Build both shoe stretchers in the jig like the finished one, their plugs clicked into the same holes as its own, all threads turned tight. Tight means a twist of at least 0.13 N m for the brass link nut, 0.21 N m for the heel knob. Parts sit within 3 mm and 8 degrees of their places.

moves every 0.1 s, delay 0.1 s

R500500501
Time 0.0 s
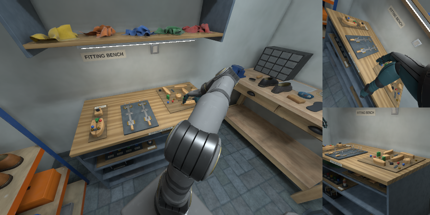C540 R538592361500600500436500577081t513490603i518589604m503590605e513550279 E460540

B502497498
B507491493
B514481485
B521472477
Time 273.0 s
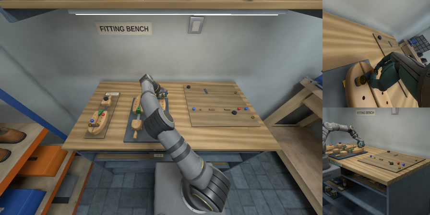C549 R501641393500600500589500545006t515525591i515551592m505537555e497583303 E500549

R501497501500462500500t500498500i500502500
R501498500500450500500t500497500i500503500
R502499500500446500500t500497500i500503500
R501499500500446500500t500497500i500503500
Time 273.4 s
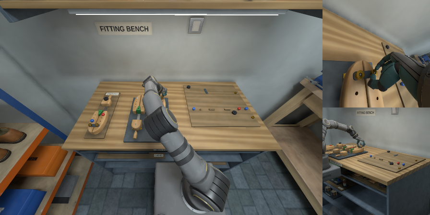C549 R501640393500600500565500576009t515523591i515553592m505537555e500573297 E500549

R501500501500446501500t500500499i500503499m500500503
R500499501500446501500m500500505
R500499502500446501500m500500505
R500497502500446501500m500500504
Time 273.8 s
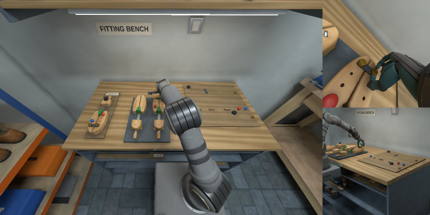C549 R501641393501600499503501600012t515521591i515556592m505537557e516562297 E500549

R500497502500446501500m500500503
R500497502500446502500
R500498502500448502500
R501500502500458502500
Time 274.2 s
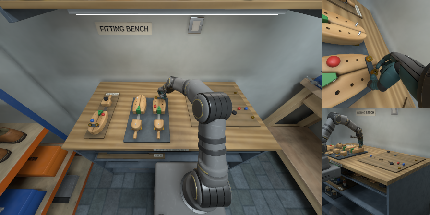C549 R500640393502600500439502579012t515522590i515557591m505536562e537563304 E500549

R501502501500471502500
R501503500499485501500
R501501500499494501500
hold
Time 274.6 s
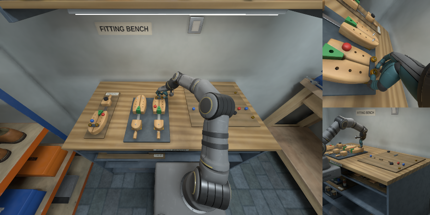C549 R500641394500600500412500548012t515522590i515557591m505537562e545571311 E500549

hold
R501500500500500500500
Rt500503500i500498500
Rt500505500i500495500
R500500499500501500500
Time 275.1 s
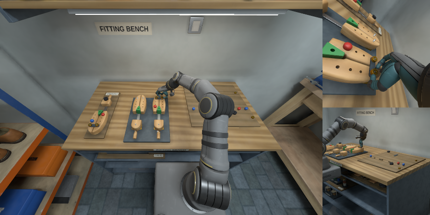C549 R500641394500600500411500546011t515522590i515556591m505537562e545572312 E500549

Rt500502500i500495500
R500500500500502500500t500497500i501495500
R500500500500503500500t500499499i500499499
R501500500500507500500t500502498i500498498m500500499
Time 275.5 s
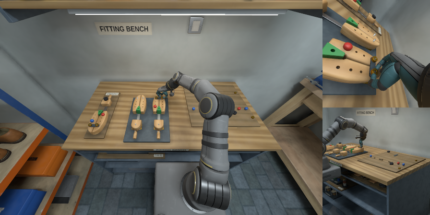C549 R500641393500600500412500547007t514524591i515551592m505537562e545571311 E500549

R501499499500523500500t500505498i500498498m500500497
R501500499500541500500t500502500i500499500
R501500499500553499500t501502500i500498500m500500497
R502501499500556499500i500497499m500500497
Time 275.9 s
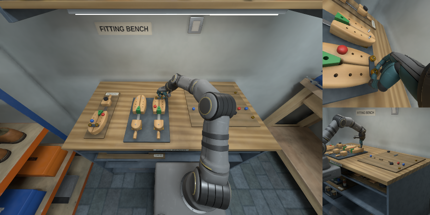C549 R500641393500600499427501568006t514525590i515551591m505537560e541566307 E500549

R502500500500556500500t501503499i501496498
R502499500501557500500t501504499i501495498m500500497
R502499499501557500500i501494498
R501498499501557499500t501505499m500500498
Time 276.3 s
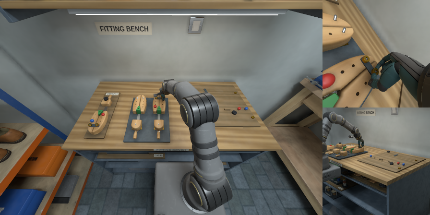C549 R501641393499600498488502599006t514525590i515552591m505537556e522561299 E500549

R501497500501557498500t501505498i501494497m500500498e442533493
R501497500501557498500
R500498500501557498500t501507497i501493497m500501498
R500499499501554499500
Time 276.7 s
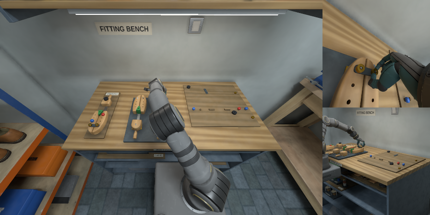C549 R502641393499600499556501583006t515525590i515551591m505537554e501571296 E500549

R500499499500537499500
R500500499500518499500
hold
hold
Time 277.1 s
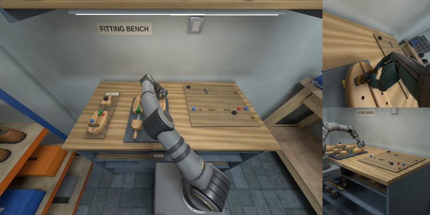C549 R501641393500600500589500545006t515525590i515551592m505538553e497583302 E500549

hold
R500498500499499501500t500503499i500497499
R500498501500494501500t499500500i500499500
R501497501500475500500t500499500i500501500
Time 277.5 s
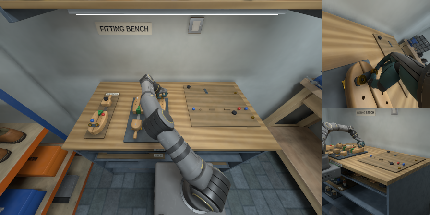C549 R501641393500600500589500545007t515525590i515551592m505538553e497584303 E500549

R501497501500454500500t500498500i500502500
R501497500500440500500t500497500i500503500
R501499500499436501500t500497500i500503500
R501500501500437501500t500499500i499504500m500499502
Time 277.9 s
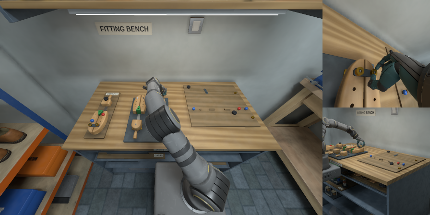C549 R501640393500600499551501586010t514522591i515553592m505538553e500572296 E500549

R500500501500439501500m500499504
R500498501501442501500m500499506
R500497502501443501500m500499506
R500496502500442501500m500500505
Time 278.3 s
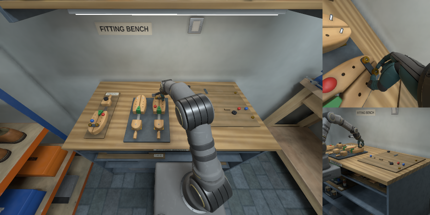C549 R501641393501600499477501597012t514522591i514557592m505536558e521561298 E500549

R500497502500439501500i500500499
R501497502500445502500m500501502
R502500502500459503500
R502502501499476503500m500500501
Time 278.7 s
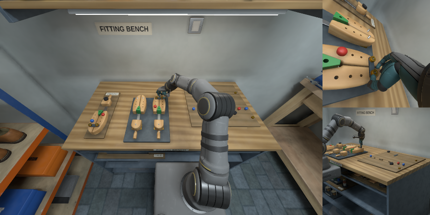C549 R500640393502600500419501559012t514522591i514557591m505537562e541566308 E500549

hold
R501501500500497501500
hold
R500500500500500500500
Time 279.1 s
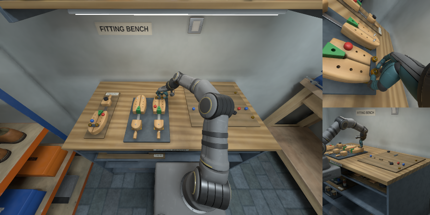C549 R501641393500600500411500546012t514522591i514557591m505536562e545571312 E500549

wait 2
Rt500505500i500495500
R500500500500501500500
hold
R499499500500502500500t500498500i500495500
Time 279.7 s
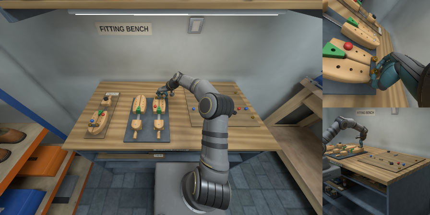C549 R500641394500600500412500547007t514525591i515553592m505536562e544571312 E500549

R500499500500503500500t500499499i500499500
R500500500500507500500t501503498i501497498m500500499
R501500500500523500500t501507497i501496497m500500497
R501500500500540500500t501504498i501497498
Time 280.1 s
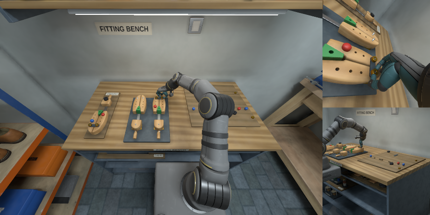C549 R500641394500600500415500552007t514524590i515551591m505536562e544570311 E500549

R501500499500552499500t501502499i500499499m500500497
R502500499500556499500t501503499i500498499m500500497
R502500499500557500500i500497499
R502499500501557500500t500503499m500500497
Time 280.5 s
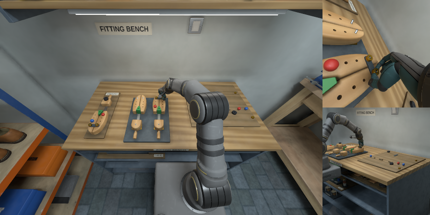C549 R501642393501600499462502593006t515526589i515552591m505537558e533562303 E500549

R502498500501557500500t500503499i501495498
R502498500501558499500m500500498
R501497500501558498500t500505499i501493498m500500498e441535493
R501497500501557498500
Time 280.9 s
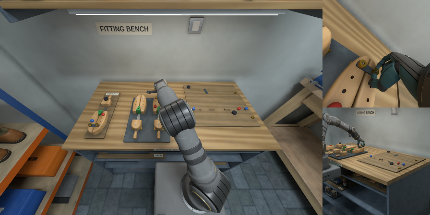C549 R501642393499600498533502595006t515526589i515551591m505537555e510565296 E500549

R500498499501557498500m500501498
R500499499501553499500t501507498i501493497
R500499499500537499500
hold
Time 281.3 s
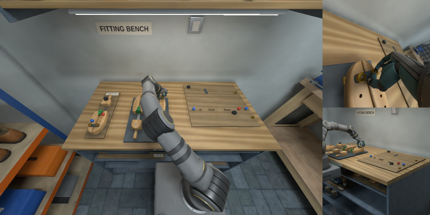C549 R501641393500600500585500552006t514526590i515551592m505538553e497580300 E500549

hold
hold
R501499499500499500500t501505498i501494497
R501498500500495500500t500502499i500498499
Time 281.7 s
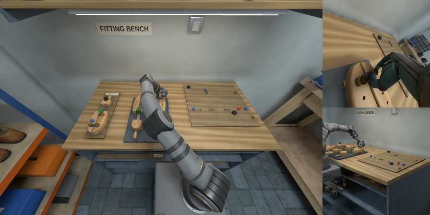C549 R501641393500600500589500545006t514526591i515551592m505538553e497584303 E500549

R501497500500479500500t500499500i500501500
R501496501500461501500t500498500
R502497500500450501500t500498500i500502500
R501498500500447500500t500498500i500503500
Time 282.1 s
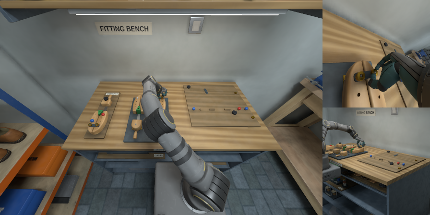C549 R501640393500600500571500570008t515524591i515552592m505538553e497578299 E500549

R501500501500446500500t499497500i499503500
R500500501500446500500t499499500i499504500m500499502
R500500501500446501500m500500505
R500498501500446501500t500501500m500500505
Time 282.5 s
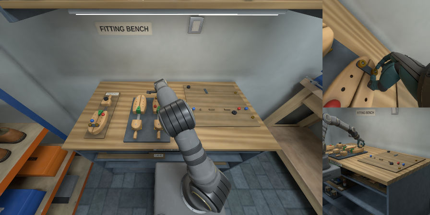C549 R501641393501600499511501599012t514522591i514556592m505537554e510564295 E500549

R500497502500446501500i500500499m500500505
R500496502500446501500m500500505
R500497502500446502500
R500497502500448502500
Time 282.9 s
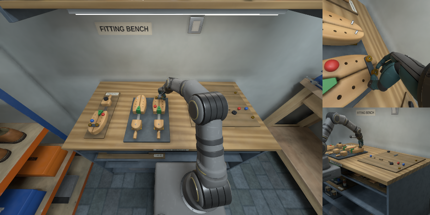C549 R500640393502600499446502584012t514523591i514557591m505537561e532562302 E500549

R501500501500458503500m500500501
R501502501500470502500
R501503500499484501500
hold
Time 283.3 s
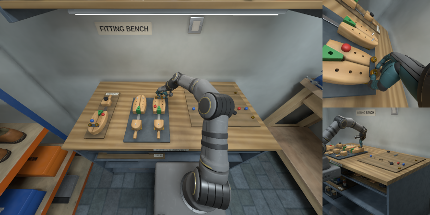C549 R500640394500600501413500549011t514523591i514557591m505537562e543570310 E500549

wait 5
R500500500
hold
hold
R500500500t501505500i501495500
R500500500500501500500
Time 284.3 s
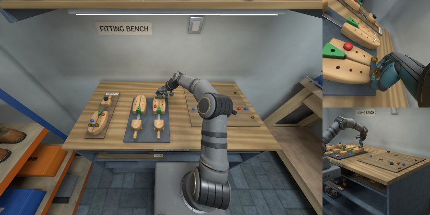C549 R500641394500600500411501546012t514523591i514557591m505537562e544571312 E500549

Rt500499499i500495500
R500500500500502500500t500498499i500495500
R500500500500503500500i500495500
R501500500500508500500i500497500
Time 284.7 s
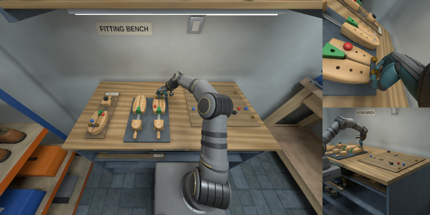C549 R500641394500600500412501547008t514523590i515551592m505537562e544571312 E500549

R501500500500525500500t500503499i500499499
R501501500500545500500t501505498i501497497m500500498
R502500499500557499500t501507498i501495497m500500497
R502500499500559500500
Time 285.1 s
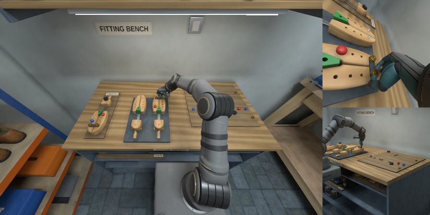C549 R500642394501600499429501570007t514524590i515550591m505537562e540566307 E500549

R501500499501558500500t501504498m500500497
R501500499501557500500
R501498499501545499500m500500497
R501497500501526499500
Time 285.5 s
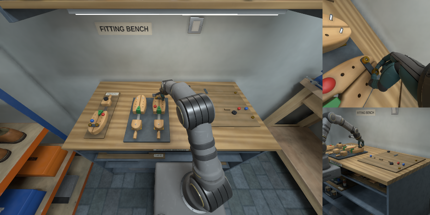C549 R501642393499600499494501600006t514525590i515551592m505537558e519562298 E500549

R501498500501510499500
Ri501493497m500500498
R501499500
hold
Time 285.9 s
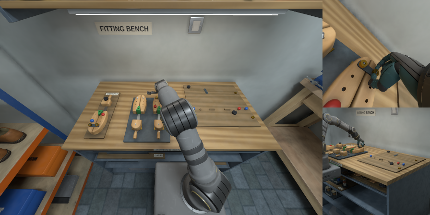C549 R501641393500600500517500599006t515525590i515551592m505537556e511564295 E500549

Rt500504498m500501498
hold
R502499500
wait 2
R502498500500499500500t500503499i501495498
R502497500500494500500t500501499i500499499
R502498499499477501500t500499500i500501500
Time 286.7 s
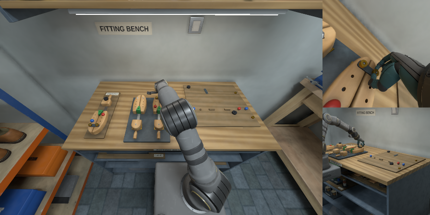C549 R501641393500600500516500599006t515525590i515550592m505538553e511564296 E500549

R502498500499458501500t500498500i500502500
R501497500500446500500t500497500i500502500
R500496501501442501500t500497500i500502500e562505523
R498495501501441501500i499502500
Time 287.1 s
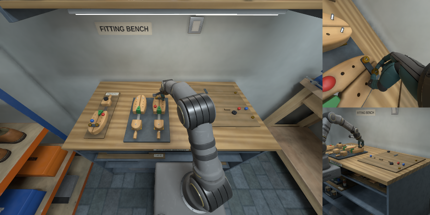C549 R501641393501600498475502597010t515523590i515553592m505538553e526561300 E500549

R499496502501443502500t499500500i500502500m500500501
R500498501501454502500t500501500i500503499m500499504
R501502501500468502500i500502499m500498506
R500502500500483501500m500499506
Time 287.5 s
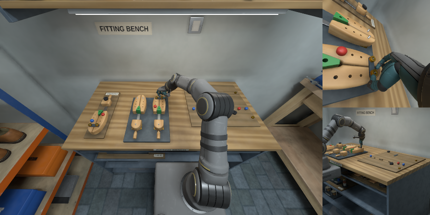C549 R500640393501600500419501559012t514522590i515556592m505538554e541568309 E500549

Rm500500505
hold
Rm500500502
R501500500
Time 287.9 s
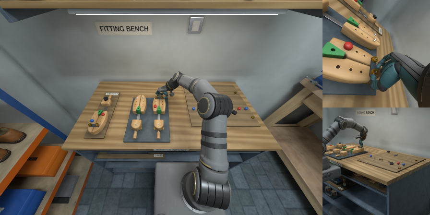C549 R500641393500600500411500546012t515522590i514557591m505537562e543571311 E500549

hold
hold
R500500500
hold
hold
R500500500
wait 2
Rt500505500i500495500
R501499500500501500500t500500501
Rt500499500i501495500
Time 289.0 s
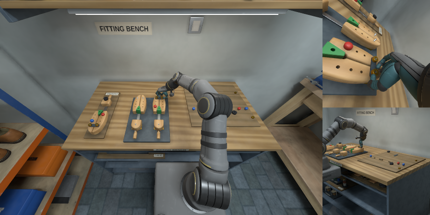C549 R500641393500600500411500546010t514523590i514556591m505536562e543571312 E500549

R500499500500502500500t500499500i501495500
R500500500500502500500i501495500
R501500500500504500500i500499500
R501500500500508500500t501508497i501494497m500500499
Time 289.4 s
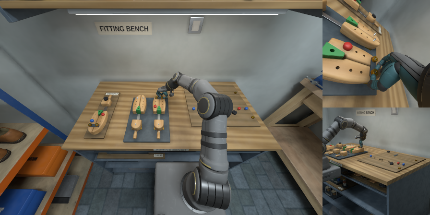C549 R500641393500600500412500548008t514522591i515550592m505536562e543571311 E500549

R501499500500513500500t501515493i502488492m500500497
R501499499500516500500t502520490i503483488
R501499499500517501500t502517492i502485490m500500497
R501499499500517500500t502518491i501483488m500500497
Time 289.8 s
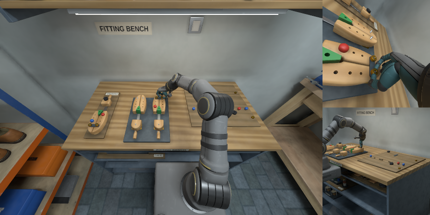C549 R500641394500600500420500560006t514525590i518550592m505536559e542568309 E500549

R501499500500517500500t503516492i502484489
R501499500500517500500t503512494i502488492m500500497
R501499500500517500500t502508496i501491494
R501499500500518500500t503510495i502489493m500500498
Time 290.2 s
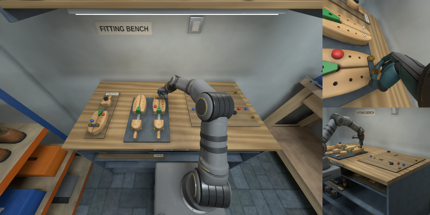C549 R501641393500600500434500575006t514525591i516550592m506537556e538564306 E500549

R500500500500518500500t503512494i502487492m500500498
R500500500500518500500t503514493i502486491m500501498
R500500499500517499500t503516491i501484489
R500500499500517499500t504518490i502482487
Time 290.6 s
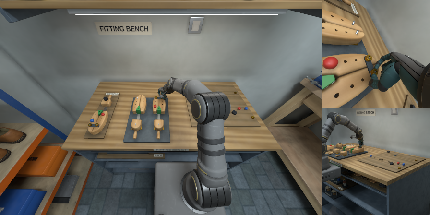C549 R501641394500600500453500588006t513525591i517550592m506537554e533562303 E500549

R501500500500516500500
R501499500500511500500i504483488
hold
hold
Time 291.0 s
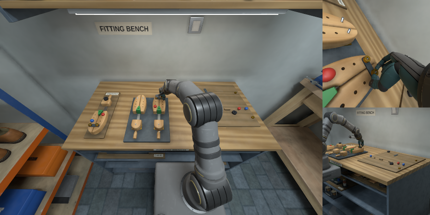C549 R501641393500600500470500596006t512525591i515550592m506538553e527561300 E500549

hold
R501500500500507500500
R501500500500514500500
R501500499500518500500
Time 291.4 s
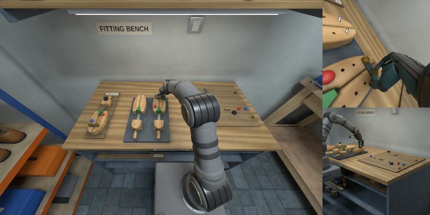C549 R501641393500600500476500597006t512525591i515550592m506538553e526561300 E500549

R500500499500517500500
R500500500500511500500
hold
hold
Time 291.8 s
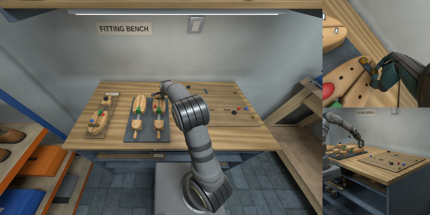C549 R501641393500600500493500600006t512526590i515550591m506538553e519561297 E500549

hold
R499498500500499500500t503509496i502491495
R499498500500495500500t500499500i500499500
R499498500499481500500i500501500
R499498500499466500500t500498500i500502500
